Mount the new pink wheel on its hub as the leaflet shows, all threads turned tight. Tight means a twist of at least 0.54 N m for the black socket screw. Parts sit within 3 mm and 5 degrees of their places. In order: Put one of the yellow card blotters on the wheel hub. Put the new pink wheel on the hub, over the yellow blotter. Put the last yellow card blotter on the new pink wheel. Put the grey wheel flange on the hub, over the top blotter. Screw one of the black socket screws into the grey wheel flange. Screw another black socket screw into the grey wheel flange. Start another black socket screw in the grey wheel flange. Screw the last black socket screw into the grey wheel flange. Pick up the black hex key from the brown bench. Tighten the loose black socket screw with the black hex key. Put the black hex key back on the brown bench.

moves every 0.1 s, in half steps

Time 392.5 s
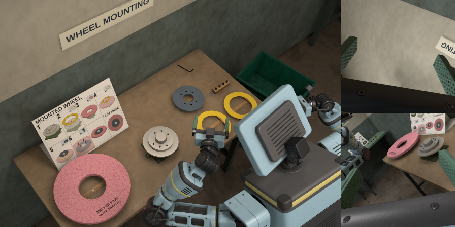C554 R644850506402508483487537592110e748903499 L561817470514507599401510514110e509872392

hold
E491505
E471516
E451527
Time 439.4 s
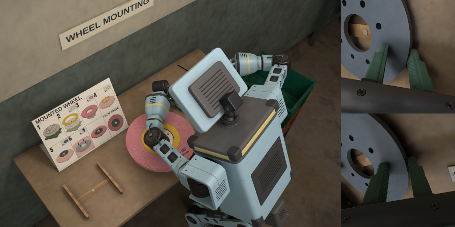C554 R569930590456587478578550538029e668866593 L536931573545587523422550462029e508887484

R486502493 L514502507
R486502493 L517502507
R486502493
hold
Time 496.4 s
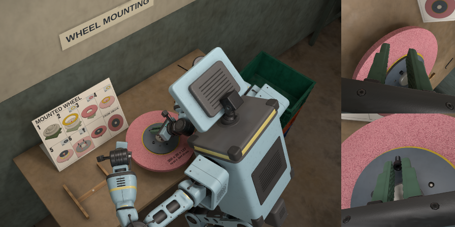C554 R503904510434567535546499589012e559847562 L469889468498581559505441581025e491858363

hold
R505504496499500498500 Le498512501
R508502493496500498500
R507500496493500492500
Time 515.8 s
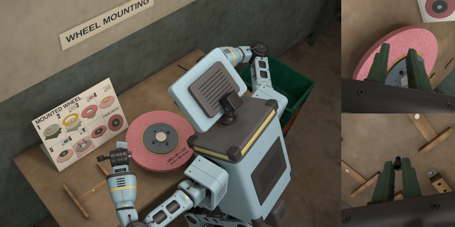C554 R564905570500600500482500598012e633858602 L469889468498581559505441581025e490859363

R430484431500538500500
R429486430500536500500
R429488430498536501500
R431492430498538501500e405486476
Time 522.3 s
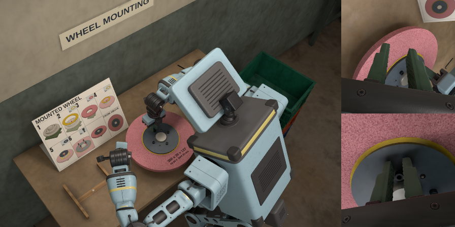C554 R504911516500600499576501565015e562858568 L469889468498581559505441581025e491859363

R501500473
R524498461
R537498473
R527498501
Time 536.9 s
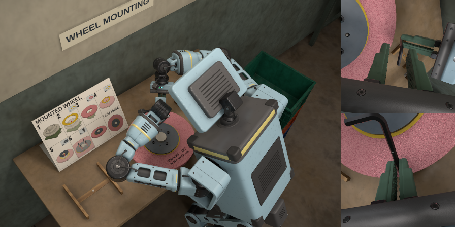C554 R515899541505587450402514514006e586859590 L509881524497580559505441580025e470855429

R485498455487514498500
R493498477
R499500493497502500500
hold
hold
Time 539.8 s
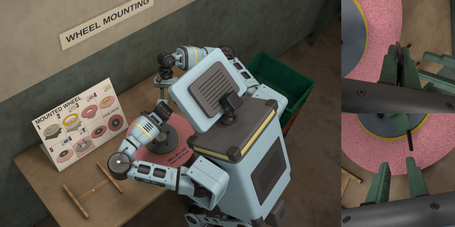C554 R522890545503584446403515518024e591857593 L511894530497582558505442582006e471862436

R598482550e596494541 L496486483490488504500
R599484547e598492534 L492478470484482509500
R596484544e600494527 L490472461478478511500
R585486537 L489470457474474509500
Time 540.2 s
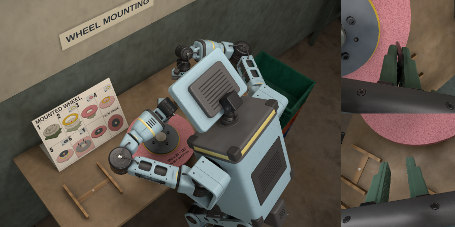C554 R543887555503584446403515518024e612856600 L510889523485588545496454589006e471855438

R563490530 L488472455474472509500
R537494518 L488478452474472509500
R517498507 L488484452472472508500
L491490453473474505500e513452512
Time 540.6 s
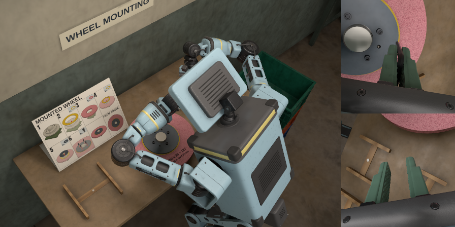C554 R550886558503584446403515518024e622856602 L508885515473593526481469593006e474846442

L491498453473474505500e514442504
L489504451473472505500e517438501
L492510451473472502500e520440501
L492516451473474502500e518446500
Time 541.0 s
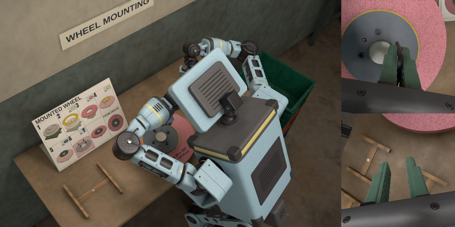C554 R550886558504584446403516518024e622856602 L506886503468595497461489591006e477833443

L494520453474474501500e517462504
L496528464479480500500e512478508
L499540480489490499500e502504509
L499536493497496500500
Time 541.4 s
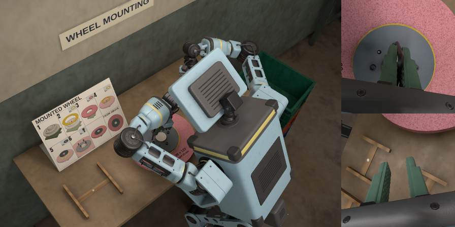C554 R550886558504584446403516518024e622856602 L505893496469593481450501587006e479828444

hold
hold
L500500500
hold
L501502502
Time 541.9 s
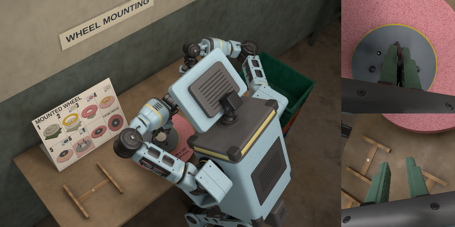C554 R550886558504584446403516518024e622856602 L505894496469593482450500586006e479829444

L504506502
L507508502500498500500
L507508502
L504508502502498499500
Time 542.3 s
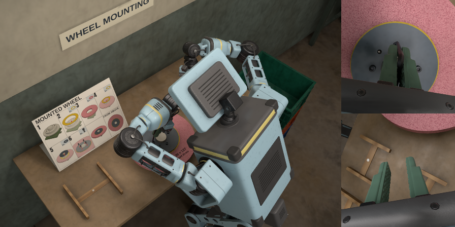C554 R550886558504584446403516518024e621856602 L506895497469593481449500586006e479830446

L501508502
L500506500
L500506500
L500506500
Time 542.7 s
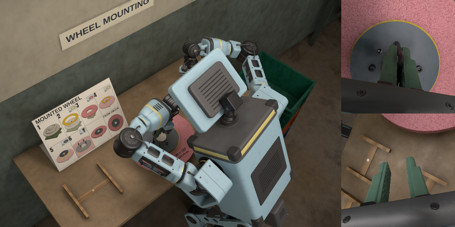C554 R550886558504584446403516518024e621856602 L506897497470594482449500586006e479831446

L500506500
L500506500
L500500500
hold
hold
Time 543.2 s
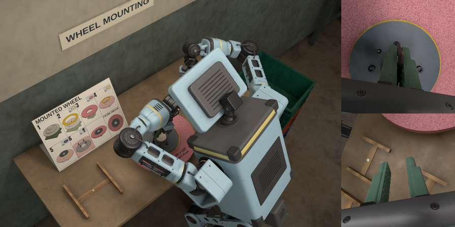C554 R550886558504584446403516518024e622856602 L506898497470594482449500586006e478831446

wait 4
L501500502
L503502503501500502500
L504504502
L504506502
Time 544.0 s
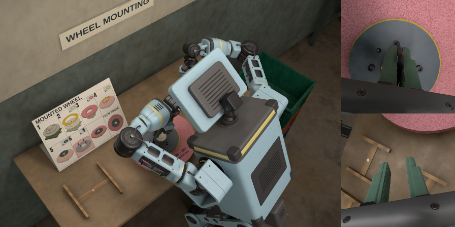C554 R550886558504584446403516518024e622856602 L507898497469593482449499586006e479831446

hold
L503504503
L504504502
L505504503
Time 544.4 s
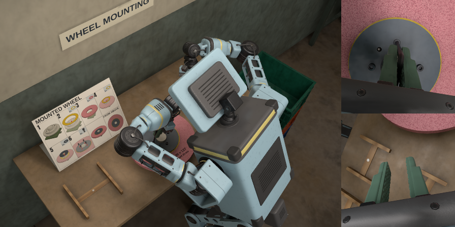C554 R550886558504584446403516518024e621856602 L507898497469593482449499586006e479832447

L503502503502500496500
L501502502505500490500
L499502498510500487500
L496502498511500485500
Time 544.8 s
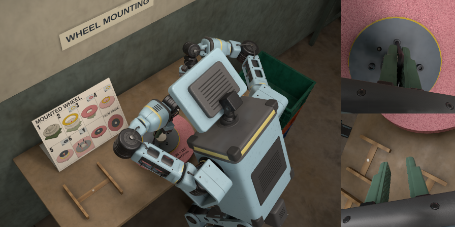C554 R550886558504584446403516518024e621856602 L507898497473595484448499586006e478833444

L496504498506500489500
L497504500503500495500
hold
hold
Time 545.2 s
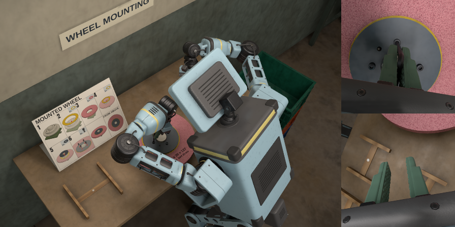C554 R550886558504584446403516518024e622856602 L506899497477597487448499586006e476834441

L500500500500502500500
L500502500500510500500
L500502500500516500500
L500502500500520500500
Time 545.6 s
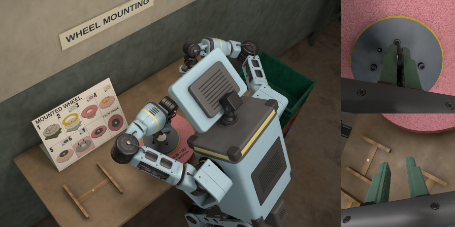C554 R550886558504584446403516518024e622856602 L506899497477597489455500589006e476834441

L499502498502522499500
L500502500500524500500
L500502500500522500500
L500502500501518502500
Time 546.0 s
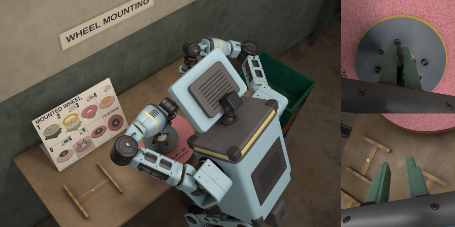C554 R550886558504584446403516518024e622856602 L506899496476597492467500594006e475835439

L500502500501514502500
L500502503498512501500
L501502502500512503500
L500502500501512502500
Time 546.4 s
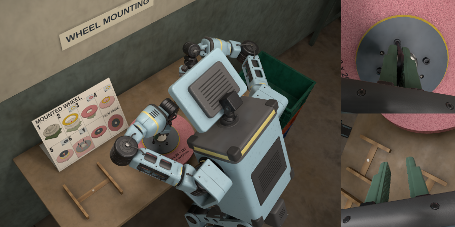C554 R550886558504584446403516518024e621856602 L506899496475597493473500596006e475835439

L500502500501512502500
L500502500501512502500
L500502500501512502500
L500502500501512502500
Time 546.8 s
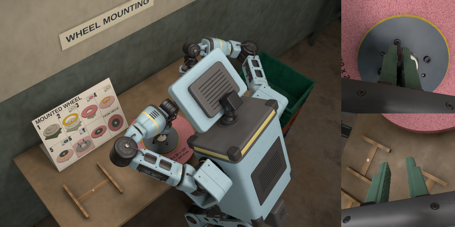C554 R550886558504584446403516518024e622856602 L506899496475597494478500598006e475835438

L500502500501512502500
L500500500500498500500
hold
hold
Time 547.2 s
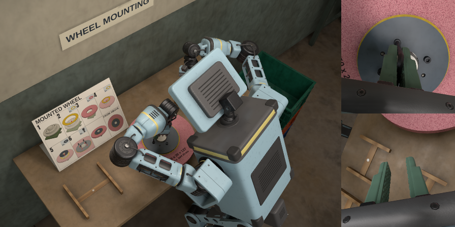C554 R550886558504584446403516518024e622856602 L506899496476597494477500597006e475836438

hold
hold
L500500500500498500500
L500500500500492500500
L500498500500490500500
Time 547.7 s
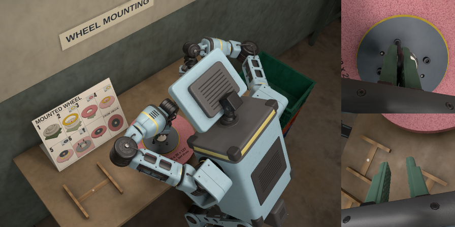C554 R550886558504584446403516518024e622856602 L506899496476597494474500597006e475836438

L500492500
L500488500
L500488500
L500492500
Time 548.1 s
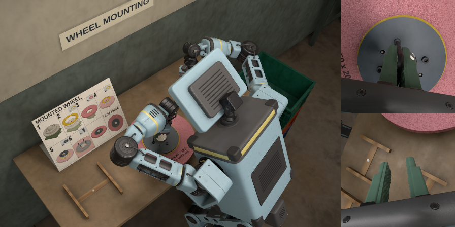C554 R550886558504584446403516518024e622856602 L506897496476597493472500596006e475835438

L500496500
hold
hold
L508492506500496503500
L517488517498490504500
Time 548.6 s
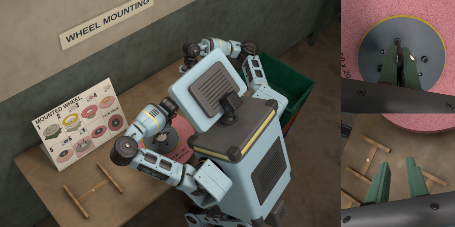C554 R550886558504584446403516518024e621856602 L507896497476597493471500596006e475834439

L536490532498482507500
L549494545497474508500
L557498554495470510500e548480593
L557502551497470508500
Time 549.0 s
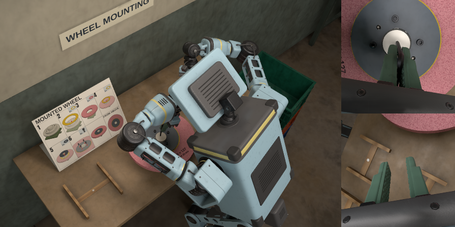C554 R550886558504584446403516518024e621856602 L516894506472595485454501589006e483830455

L548504540498476507500
L532504528500482506500
L516504515500490503500
hold
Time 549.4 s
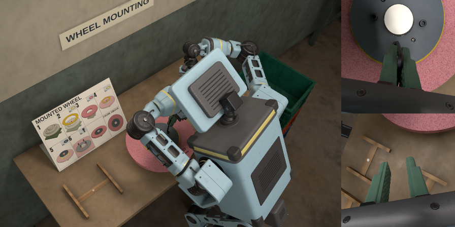C554 R550886558504584446403516518024e621856602 L524895512471594480442499582006e490830466

hold
hold
L502502499
L502506499499500498500
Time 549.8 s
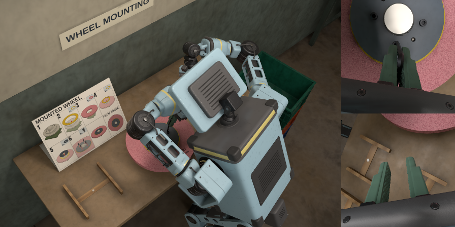C554 R550886558504584446403516518024e621856602 L524895512471594480442499582006e490830466

L500510500
L500508500
L500506500
L500506500
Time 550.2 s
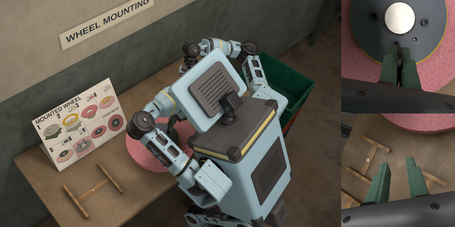C554 R550886558504584446403516518024e621856602 L524897512471594479442500582006e490831467

L500508500
L500506500
L500500500
hold
hold
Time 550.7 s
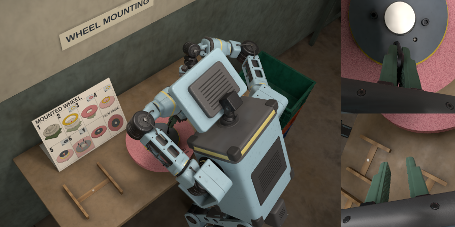C554 R550886558504584446403516518024e621856602 L524898512471594479442500582006e490832467

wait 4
L503502500
L503502500502500499500
L504504502
hold
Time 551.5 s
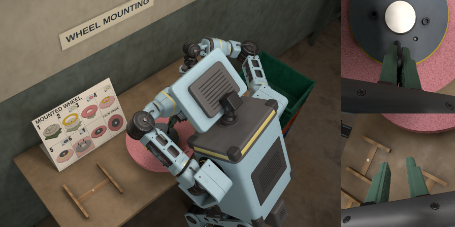C554 R550886558504584446403516518024e621856602 L524898512472594480442500582006e490832467

L503504503
L503504503
L505504503
hold
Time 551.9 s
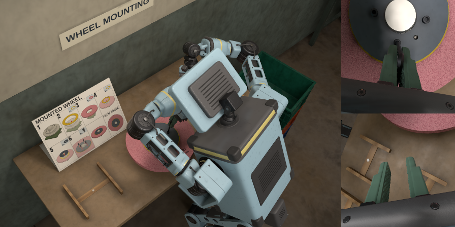C554 R550886558504584446403516518024e621856602 L525898513471594480442500582006e490832468

L503502500503500495500
L500500500506500489500
L499502498508500488500
L497502497509500487500
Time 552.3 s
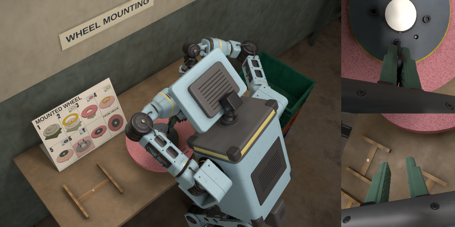C554 R550886558504584446403516518024e621856602 L524898512476595483442500581006e488833465

L497504497
L499504498503500495500
L499502498
hold
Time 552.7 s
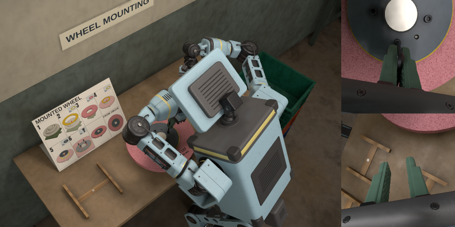C554 R550886558504584446403516518024e622856602 L524899512480597486442499582006e486834462

hold
L502500499500508500500
L502502499500518500500
L500502500499522498500
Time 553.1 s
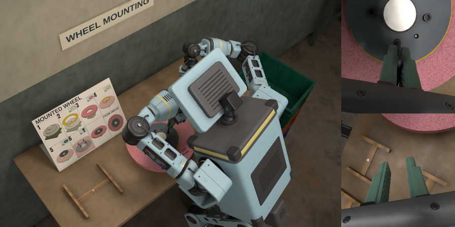C554 R550886558504584446403516518024e621856602 L524899512479597488447499585006e485834462

L499502498499522498500
L500502497500522500500
L500502497500522500500
L500502500498518501500
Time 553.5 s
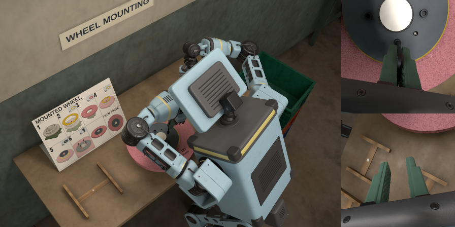C554 R550886558504584446403516518024e621856602 L524899512478597490459500591006e485835461

L500502500498514501500
L502502499501512502500
L502502499501512502500
L500502500500512500500
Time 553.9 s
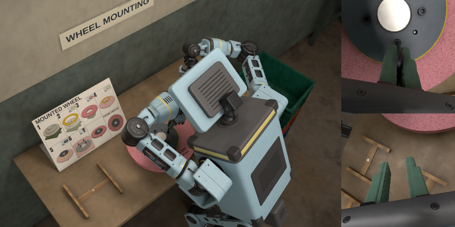C554 R550886558504584446403516518024e621856602 L524899512477597492465500594006e484835461

L500502500500512500500
L502502499501512502500
L500502500501512502500
L500502500500512500500
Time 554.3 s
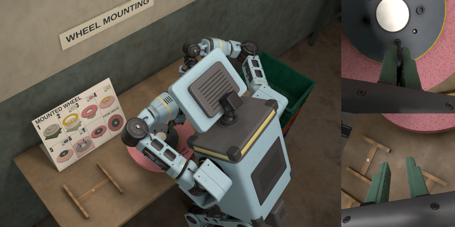C554 R550886558504584446403516518024e621856602 L524899512477597493469500595006e484835460

L500500500500500500500
hold
hold
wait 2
L500500500500502500500
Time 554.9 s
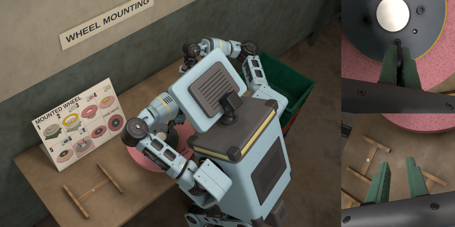C554 R550886558504584446403516518024e621856602 L524899512478597492468500595006e484835461

L502500499501494502500
L500498500501484502500
L500494500500486500500
L500490500
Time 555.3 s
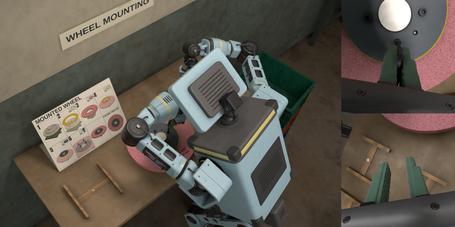C554 R550886558504584446403516518024e621856602 L524898512478597491461500592006e484835461

L500490500
L500490500
L500492500
hold
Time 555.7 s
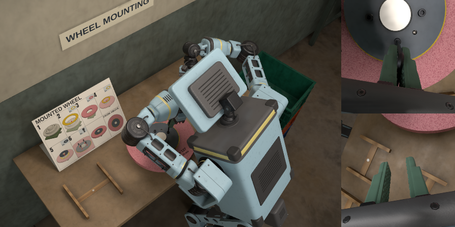C554 R550886558504584446403516518024e621856602 L524896512478597491461500592006e485834461

hold
hold
L498494486500506503500
L497490469497512505500
